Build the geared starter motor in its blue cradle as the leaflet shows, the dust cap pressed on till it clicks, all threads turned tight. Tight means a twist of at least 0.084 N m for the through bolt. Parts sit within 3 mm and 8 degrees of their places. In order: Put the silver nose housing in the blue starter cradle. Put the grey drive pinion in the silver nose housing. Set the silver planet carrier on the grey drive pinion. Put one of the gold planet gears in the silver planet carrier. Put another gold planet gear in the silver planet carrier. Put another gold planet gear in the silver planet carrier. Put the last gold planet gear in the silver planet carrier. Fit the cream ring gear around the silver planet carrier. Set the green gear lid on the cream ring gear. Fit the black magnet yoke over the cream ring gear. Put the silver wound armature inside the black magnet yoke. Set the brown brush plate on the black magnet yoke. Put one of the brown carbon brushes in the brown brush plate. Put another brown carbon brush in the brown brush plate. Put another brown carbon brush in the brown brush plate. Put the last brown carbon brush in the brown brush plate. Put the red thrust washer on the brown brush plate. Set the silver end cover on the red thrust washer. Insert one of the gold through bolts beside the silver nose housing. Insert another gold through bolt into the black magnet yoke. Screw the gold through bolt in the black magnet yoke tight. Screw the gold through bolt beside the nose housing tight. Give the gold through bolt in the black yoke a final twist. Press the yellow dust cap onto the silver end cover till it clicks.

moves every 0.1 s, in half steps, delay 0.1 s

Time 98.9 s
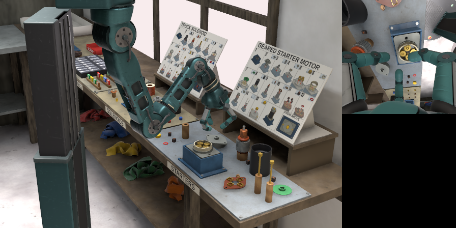C523 R542698668499600501402499519040t500472637i524514637m476514637e482678640

R597498460498514500500t500494503i496498498m504498498
R593500454498514498500t500501500i498499500m501499500
R589500448500514498500t500502499
R585500442500514498500
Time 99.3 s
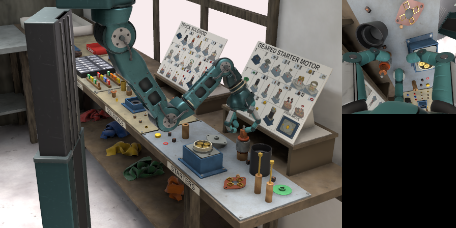C523 R563697660498600500404498529036t500470639i522513636m479512636e496673640

R582498434500516498500t500502499
R576500428500516498500
R572504424498516496500
R566516424498514496500
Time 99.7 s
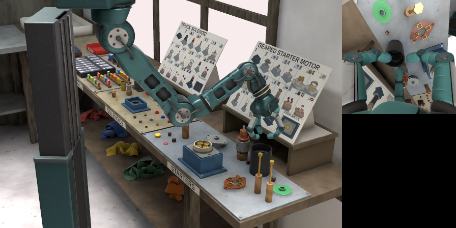C523 R582697645498600501408498540034t500474637i522513636m478513636e508666636

R558532427500514498500
R545560445500514498500
R531584465498512498500
R514596482498510498500
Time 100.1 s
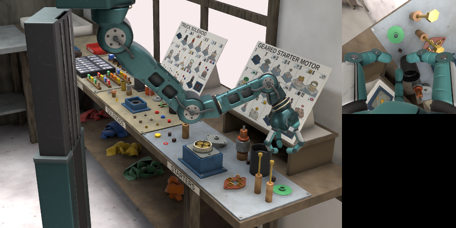C523 R594705630499600500413499550034t500474636i522513636m478513636e516661630

R504592496500510498500
R498574502
R498550502498504498500
R498528502
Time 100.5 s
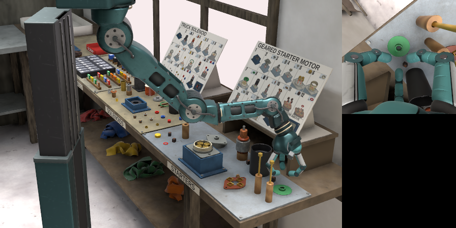C523 R596724628499600500417499555034t500474636i522513636m478513636e517660629

hold
hold
hold
R500512496502500500500
